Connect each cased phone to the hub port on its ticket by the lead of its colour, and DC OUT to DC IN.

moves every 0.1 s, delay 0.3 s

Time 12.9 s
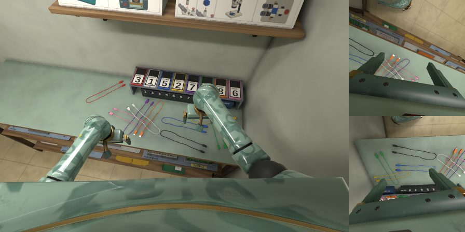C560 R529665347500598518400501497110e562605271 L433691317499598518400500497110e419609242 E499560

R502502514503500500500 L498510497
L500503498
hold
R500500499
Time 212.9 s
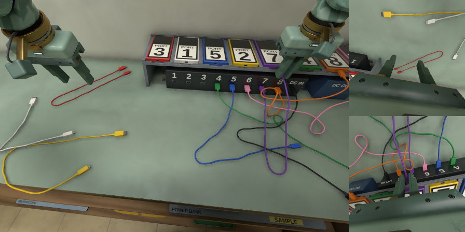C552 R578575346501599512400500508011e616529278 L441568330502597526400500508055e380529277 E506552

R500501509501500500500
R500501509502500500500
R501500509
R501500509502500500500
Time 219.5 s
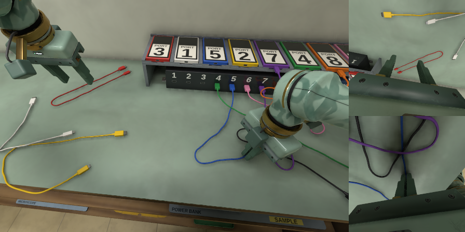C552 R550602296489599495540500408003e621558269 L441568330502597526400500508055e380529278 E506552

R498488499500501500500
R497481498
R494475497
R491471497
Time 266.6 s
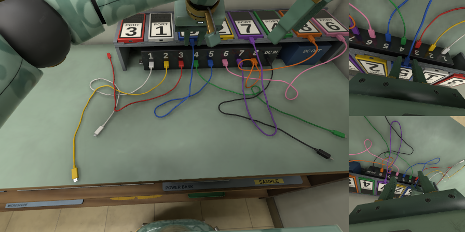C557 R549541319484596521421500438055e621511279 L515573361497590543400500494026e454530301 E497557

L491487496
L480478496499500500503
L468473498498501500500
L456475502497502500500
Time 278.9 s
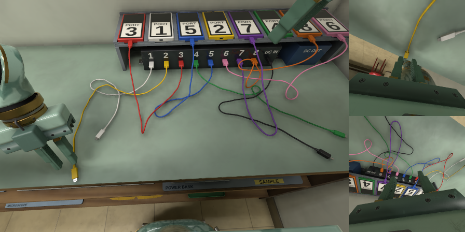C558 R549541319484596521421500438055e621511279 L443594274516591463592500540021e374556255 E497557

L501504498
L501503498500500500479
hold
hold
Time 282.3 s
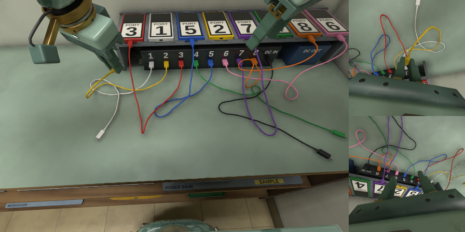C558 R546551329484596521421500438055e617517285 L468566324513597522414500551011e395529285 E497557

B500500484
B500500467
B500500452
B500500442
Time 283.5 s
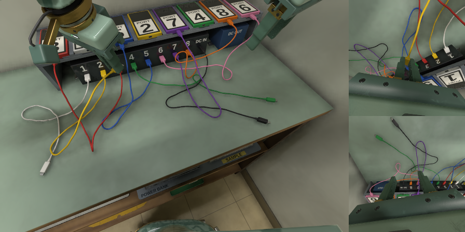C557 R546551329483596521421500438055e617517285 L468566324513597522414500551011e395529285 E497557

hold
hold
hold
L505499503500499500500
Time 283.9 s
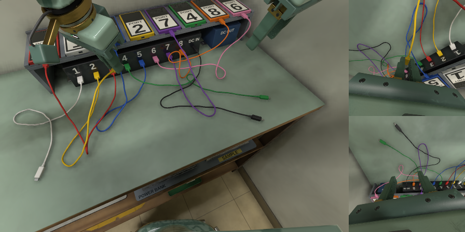C557 R546551329484596521421500438055e617517285 L468566324513597522414500551011e395529285 E497557

L510500508501496500500
L517500515502489499500
L522500520503481498500
L522500522504473499500
L519500523506468499500
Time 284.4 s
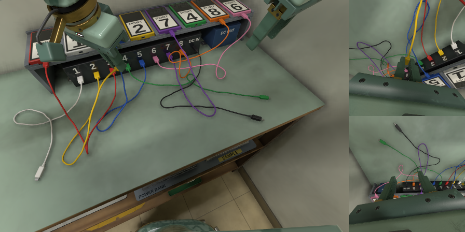C557 R546551329484596521421500438055e617517285 L471567327512596523412500547011e400528288 E497557

L515501524507466499500
L511502525506466500500
L508504529505470500500e534492510
L506506534505475501500e532501509
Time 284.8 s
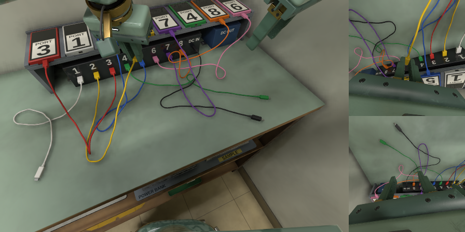C558 R546551329484596521421500438055e617517285 L480567337502595533400500506011e413522294 E497557

L501509533503483501500
L497509529502491500500
L496506520502496500500
L497503510
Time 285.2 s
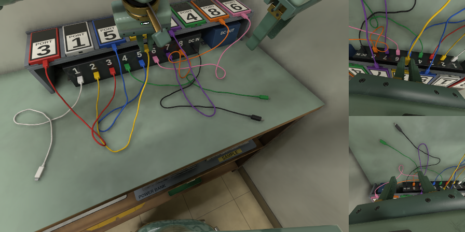C558 R546551329484596521421500438055e617517285 L483570351486592536407499465011e427521299 E497557

L499500504
hold
hold
L499500499
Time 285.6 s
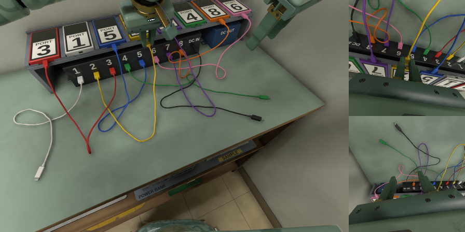C558 R546551329484596521421500438055e617517285 L482572358483592537409500459011e429523300 E497557

hold
L498501501
L497501504
L496502506501500500500
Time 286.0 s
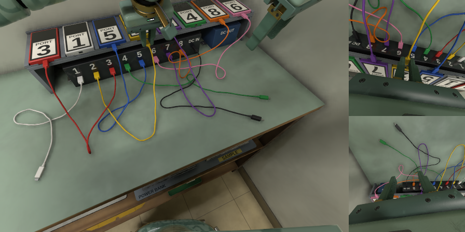C558 R546551329484596521421500438055e617517285 L482572359483591537409500459011e429523300 E497557

L496502507502500500500
L496501508
L496499509501500500500
L496499508502500501500
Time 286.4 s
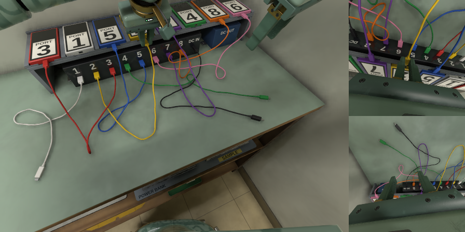C558 R546551329484596521421500438055e617517285 L480574361483591538409500459011e429525300 E497557

L495500509503500501500
L495500510504500502500
L494500511505500502500
L494500511503499501500
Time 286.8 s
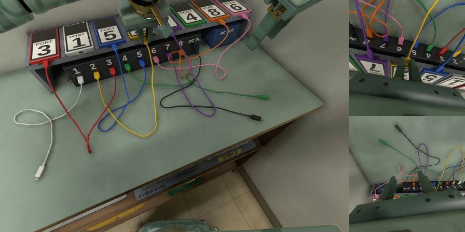C557 R546551329484596521421500438055e617517286 L479574364483591539408500460011e429526300 E497557

L496500508500500500500
L497499504499500499500
L499499501499500499500
hold
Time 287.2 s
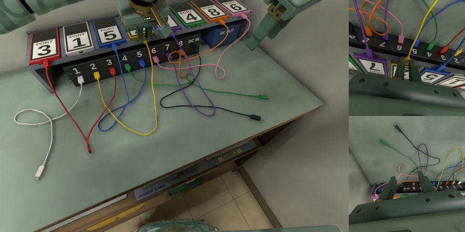C557 R546551329484596521421500438055e617517286 L479574365483591539408500460011e430526301 E497557

hold
hold
L500500498
L501500496
hold
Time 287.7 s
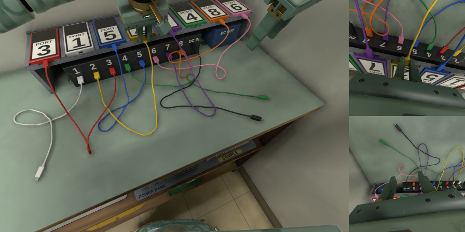C557 R546551329484596521421500438055e617517285 L479573365484591537408500460011e430526300 E497557

hold
hold
L500499497499500500510
hold
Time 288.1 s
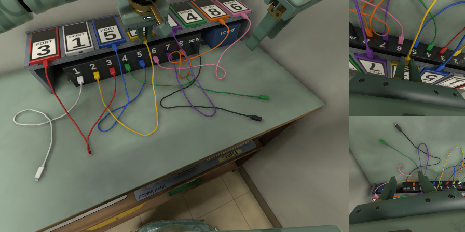C558 R546551329484596521421500438055e617517285 L479574364484591538408500460011e429525300 E497557

hold
L500499499
R500500500500502500500 L500498498
R500500500500507500500 L499493493
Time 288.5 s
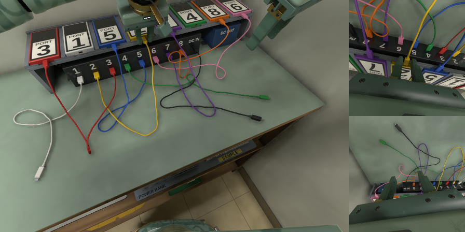C557 R546551329484596521421500438055e617517285 L479573363484591538408500460021e429525300 E497557

R500499500500514500500 L495488485500504500500
R501499500500522500500 L490484475500511500500
R501499500500527500500 L486485470499519499500
R501499500500529500500 L484490469498528499500
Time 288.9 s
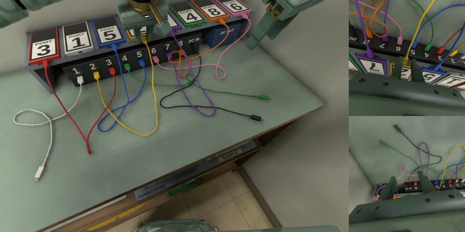C558 R546551329486596522415500448055e617515285 L478571360485591538407500462021e426523299 E497557

R501499500500524500500 L484495471498533500500
R501499500500517500500 L486498474498534501500
R501500500499509500500 L487500475498535501500
R501500500500503500500 L487501475498536500500
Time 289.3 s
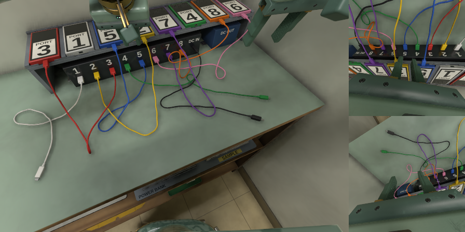C557 R547551330497596526401500488055e614510285 L471566346503592539400500506021e408525292 E497557

L487501476498536501500
R500499499500500500500 L487502477498535501500
L487503477498535501500
L487503476499535501500
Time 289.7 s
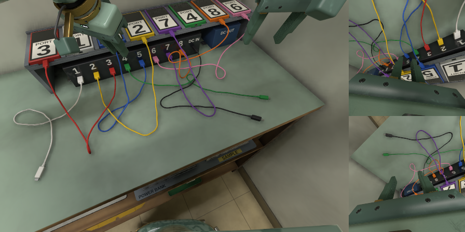C557 R547551330498597526400500494055e614508285 L467566336519593532414500551021e394532284 E497557

L486503476499535501500
L486503477499535502500
L485503477499535502500e492510491
L485504477499535502500
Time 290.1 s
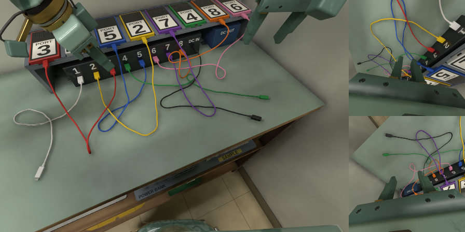C557 R547551330498597526400500494055e614508285 L461568326531594517452500588021e386537277 E497557

L484505477500535502500
L484505476500535502500
L483505476500535502500
L483505477500535502500
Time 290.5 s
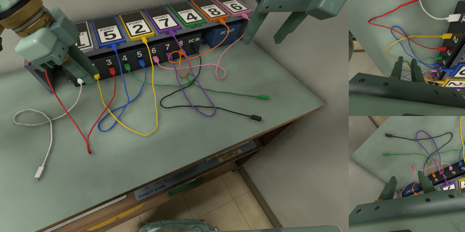C558 R547551330498597526400500494055e613508285 L453570314532595497511500599021e383541273 E497557

L482506477500535502500
L482507476501535502500
L480508476501535501500
L479508475501535501500e492497488
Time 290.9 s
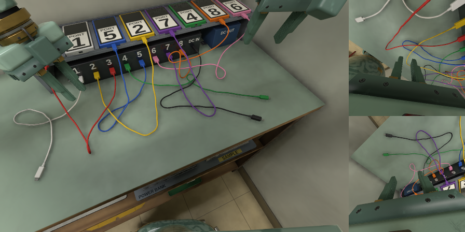C558 R547551330498597526400500494055e613508285 L445572304524595482561500579021e380542269 E497557

L478510474501535502500e489492484
L477511472501534501500e487492480
L475514469501530501500e485496474
L474519467501525501500
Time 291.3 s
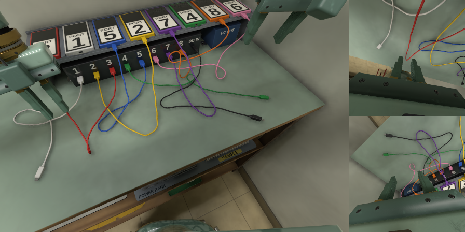C558 R547551330498597526400500494055e614508285 L437576294512596475590500543021e376541263 E497557

L476521469501517500500
L481521474500508500500
L488517482500503501500
L495511491
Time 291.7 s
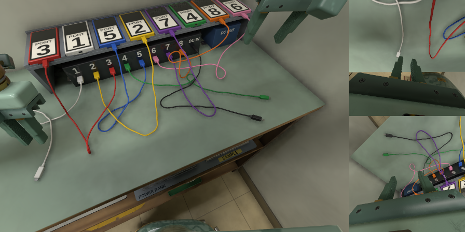C557 R547551330498597526400500494055e614508285 L426584280502597474600499506021e369541249 E497557

L498505496
hold
L500500499
hold
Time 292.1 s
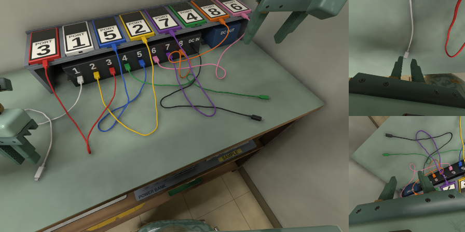C558 R547551330498597526400500494055e613508285 L423589275501597474600500503021e367542242 E497557

hold
L501507498499502500500
L501515497499504500500
L501521495500504500500
L501523493500503500500
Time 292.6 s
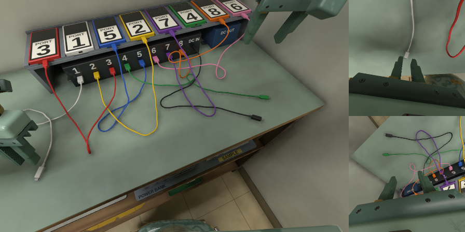C557 R547551330498597526400500494055e613508285 L423591275501596474600500502021e367543242 E497557

L500518495
L500511497
hold
L500504498500500500479
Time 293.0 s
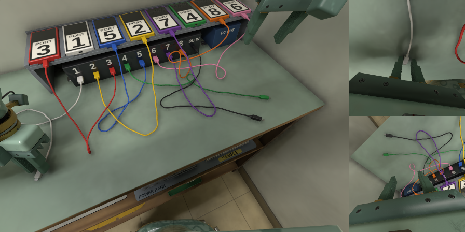C557 R547551330498597526400500494055e613508285 L424600272500596473600500498021e368546241 E497557

hold
hold
L499504499500500500500
hold
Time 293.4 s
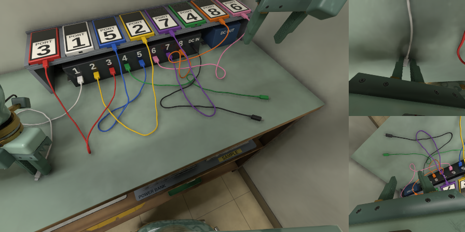C557 R547551330498597526400500494055e613508285 L424600272500597474600500498011e367546241 E497557

hold
L499497501
L501488504500499500500
L504473510500494500500
L507463515499487500500
L510463518499478500500
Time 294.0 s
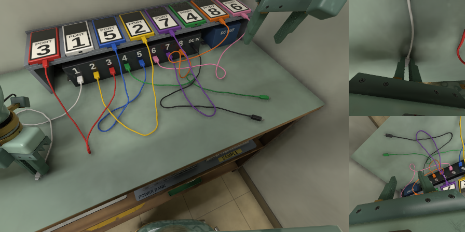C558 R547551330498597526400500494055e614508285 L424598273500597474600499498011e368545241 E497557

L511468519499471500500
L510474518499467499500
L509479517499464499500
L509483516499464499500
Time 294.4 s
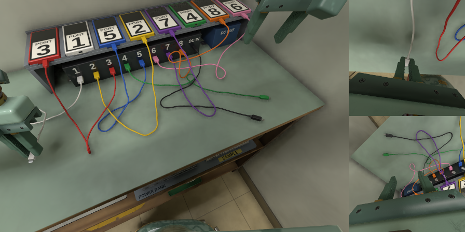C558 R547551330498597526400500494055e613508285 L428582282510596474593500535011e369541248 E497557

L509486515499464499500
L509487515499464499500
L508488515499464499500
L508489515500464498500
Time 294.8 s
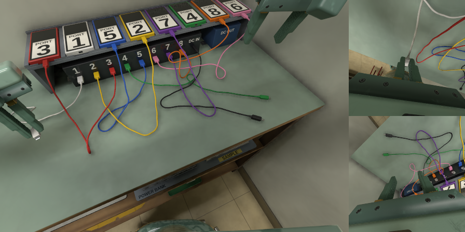C558 R547551330498597526400500494055e613508285 L431575289522596481566500575011e369538249 E497557

L507489515500464498500
L506490515500464499500
L506491516500464499500
L506491516500464499500
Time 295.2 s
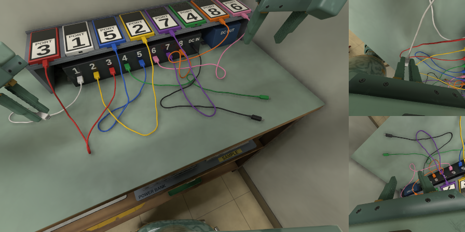C557 R547551330498597526400500494055e613508285 L435570296531595495516500599011e369536248 E497557

L505492516501464499500
L505493516501464499500
L505493516501464498500
L504493517501464498500e505490510
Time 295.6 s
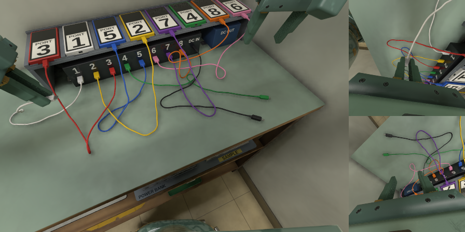C557 R547551330498597526400500494055e613508285 L437566304529595515455500589011e369534249 E497557

L503494517501464499500
L503494517501464500500
L503495517501464500500
L503496518502463499500
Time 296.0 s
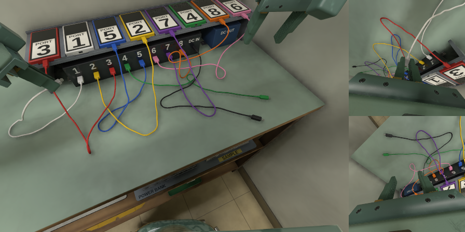C557 R547551330498597526400500494055e613508285 L439564311521594528419501558011e371531254 E497557

L502497519502463499500
L502498522501464500500
L503502525501466500500
L503509530502472500500
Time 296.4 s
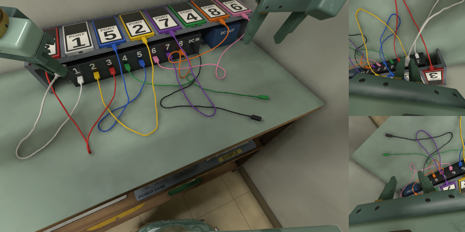C557 R547551330498597526400500494055e613508285 L440563319503593536400500506011e377526264 E497557

L501515534502479500500
L499519531501488500500
L498520524500495500500
L498515514
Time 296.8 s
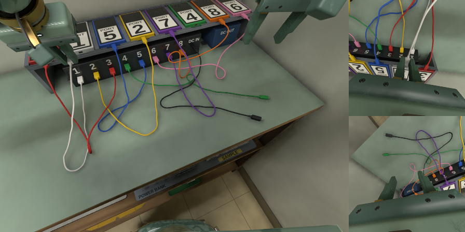C557 R547551330498597526400500494055e613508285 L440566333486593535407500463011e386522276 E497557

L498509507
L499504502
hold
hold
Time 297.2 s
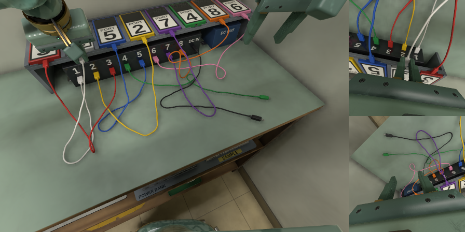C558 R547551330498597526400500494055e613508285 L440573340484593534409500459011e389526279 E497557

hold
L499499501498500499500
L498500504497500498500
L498501506496500498500
L497500507496500498500
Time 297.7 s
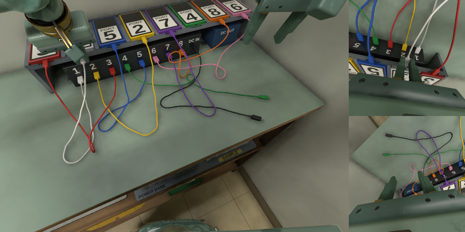C557 R547551330498597526400500494055e613508285 L439574340485593534409500459011e389526279 E497557

L496499508
L495500508501500500500
L496500508502500501500
L496500508503500501500
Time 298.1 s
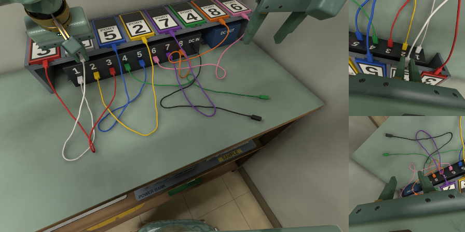C558 R547551330498597526400500494055e613508285 L438574343488595528409500459011e390527280 E497557

L495500510504500501500
L496500509504500502500
L496500509503500501500
L496499508501500500500
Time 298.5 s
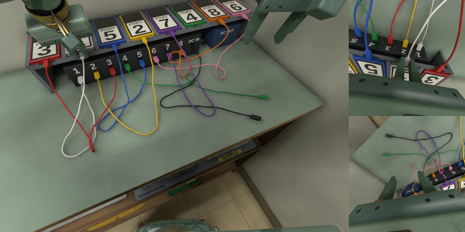C557 R547551330498597526400500494055e613508286 L437574346488595530409501460011e390528281 E497557

L497499505499500500500
L499499502499500500500
hold
L499500502501500500500
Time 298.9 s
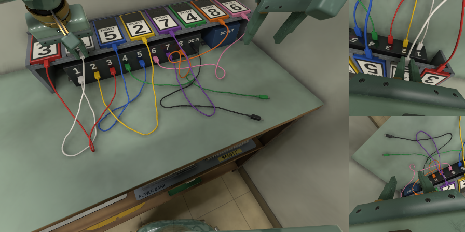C557 R547551330498597526400500494055e613508286 L437574346488595528409500460011e391527282 E497557

hold
hold
L500500499
L501500496
L502500496
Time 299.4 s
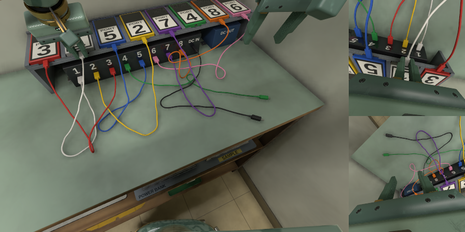C557 R547551330498597526400500494055e613508286 L437574346488596527409500460011e391527281 E497557

hold
hold
L501500498499500499510
hold
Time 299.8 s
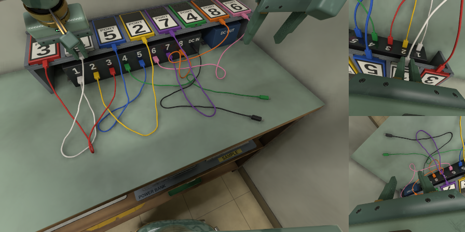C558 R547551330498597526400500494055e614508285 L437574345488595528409500459011e390527281 E497557

L500499498500500500500
L500499499
R499500500 L500499499
R496500503500501500500 L502494496
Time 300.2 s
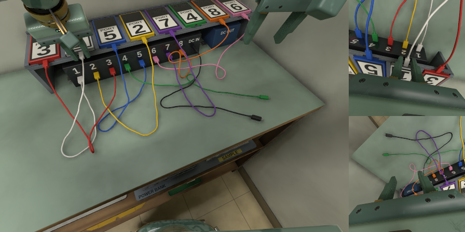C557 R547551330498597526400500494055e613508285 L437574345488595528409501459021e390527281 E497557

R491499507500503500500 L504487491
R484499514500508500500 L508480480499500500500
R477499521500515500500 L511478470498500499500
R474499524500523500500 L514485463498500499500
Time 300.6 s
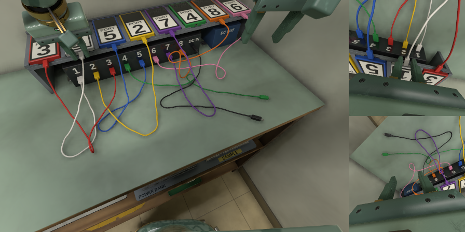C558 R545551331499597526400500496055e611507287 L438571343488595528409501459021e390525280 E497557

R474499524501528500500 L516495461497500499500
R476499522501527500500 L513501469
R479499519501523500500 L508504481
R485499513501515501500 L503503491
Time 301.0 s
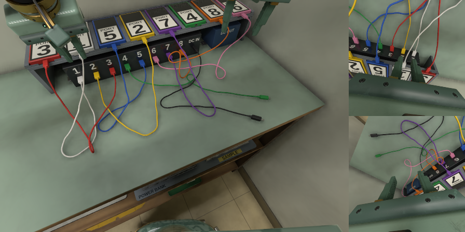C557 R533551343509597524405501533055e595501295 L445565327490596525409501459021e388518277 E497557

R490499508501508501500
R496499503 L501499499
R499499501500501500500
hold
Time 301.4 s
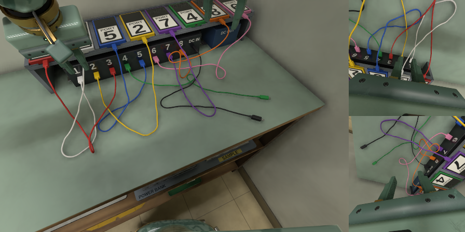C558 R527551348513597522414500551055e582498298 L446566323490596524409500459021e388518276 E497557

hold
R500499499 L500499499
R500493498501500500500e500493497 L501493499e501490497
R500484498e498481492 L501484498e503475493
R500476497e495473490 L500477497e504465490
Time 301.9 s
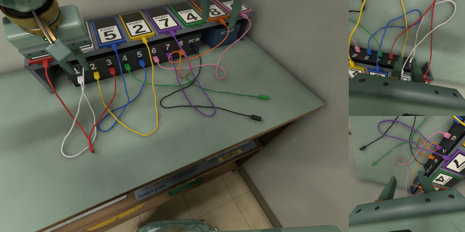C558 R527551348513597522414500551055e582498298 L447566323490597524409500459021e388518276 E497557

R500474498e494473490 L500474498e504464489
R500476500e495477492 L500475500e505467491
R501481501e496481494 L500480501e504472493
R501487501e497485496 L500487501e504477495
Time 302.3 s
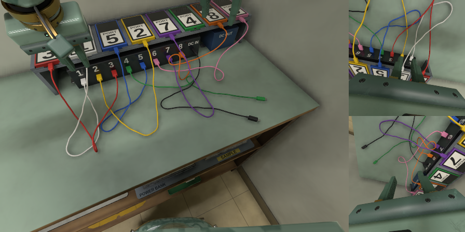C557 R527550351513596523414500551055e579495298 L446565326490596524409500459021e389511276 E497557

R500495501 Le503488498
hold
hold
R500499499500500500500
